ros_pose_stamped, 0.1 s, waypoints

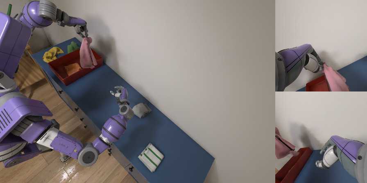R 530 -247 206, -12 90 -43, 99 13 1, 16, tips 15 25 124, 15 69 125, 6 44 74, -10 40 66. L 558 40 441, 18 -18 -97, -98 0 -19, 0, tips 11 -39 125, 17 -52 126, 6 -45 63, -10 -43 56. Base. Camera 180 -614 1000, 49 26 -83, 67 -73 16
right_pose: {position: {x: 0.5304, y: -0.2474, z: 0.2064}, orientation: {x: -0.555, y: -0.638, z: -0.355, w: 0.399}}
right_gripper: {position: 0.0161}
right_thumb: {thumb_x: 0.0153, thumb_y: 0.0251, thumb_z: 0.1241}
right_index: {index_x: 0.0152, index_y: 0.0687, index_z: 0.1254}
right_middle: {middle_x: 0.0065, middle_y: 0.0436, middle_z: 0.0744}
right_ring: {ring_x: -0.0100, ring_y: 0.0399, ring_z: 0.0660}
left_pose: {position: {x: 0.5579, y: 0.0404, z: 0.4407}, orientation: {x: -0.695, y: 0.707, z: -0.129, w: 0.003}}
left_gripper: {position: 0.0000}
left_thumb: {thumb_x: 0.0105, thumb_y: -0.0393, thumb_z: 0.1245}
left_index: {index_x: 0.0165, index_y: -0.0517, index_z: 0.1257}
left_middle: {middle_x: 0.0063, middle_y: -0.0449, middle_z: 0.0630}
left_ring: {ring_x: -0.0104, ring_y: -0.0429, ring_z: 0.0557}
base: {forward: 0.0000, left: 0.0000, turn_left: 0.000}

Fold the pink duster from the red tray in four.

right_pose: {position: {x: 0.5292, y: -0.2383, z: 0.2103}, orientation: {x: -0.557, y: -0.612, z: -0.377, w: 0.417}}
right_gripper: {position: 0.0162}
right_thumb: {thumb_x: 0.0154, thumb_y: 0.0252, thumb_z: 0.1241}
right_index: {index_x: 0.0153, index_y: 0.0693, index_z: 0.1253}
right_middle: {middle_x: 0.0064, middle_y: 0.0437, middle_z: 0.0746}
right_ring: {ring_x: -0.0100, ring_y: 0.0401, ring_z: 0.0655}
left_pose: {position: {x: 0.5463, y: 0.0135, z: 0.4381}, orientation: {x: -0.694, y: 0.708, z: -0.128, w: 0.006}}
left_thumb: {thumb_x: 0.0174, thumb_y: -0.0640, thumb_z: 0.1150}
left_index: {index_x: 0.0213, index_y: -0.0278, index_z: 0.1151}
left_middle: {middle_x: 0.0063, middle_y: -0.0450, middle_z: 0.0630}
left_ring: {ring_x: -0.0106, ring_y: -0.0421, ring_z: 0.0565}
